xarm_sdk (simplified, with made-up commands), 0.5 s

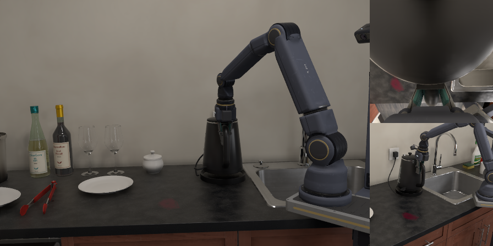R 529 -111 167, 11 -11 -99, -70 -71 0, 5. Camera -260 907 434, 69 -71 -15, -72 -69 -3
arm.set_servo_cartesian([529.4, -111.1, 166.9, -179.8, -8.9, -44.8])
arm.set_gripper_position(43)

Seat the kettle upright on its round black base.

arm.set_servo_cartesian([530.1, -112.1, 153.4, -179.8, -9.1, -44.3])
arm.set_gripper_position(0)
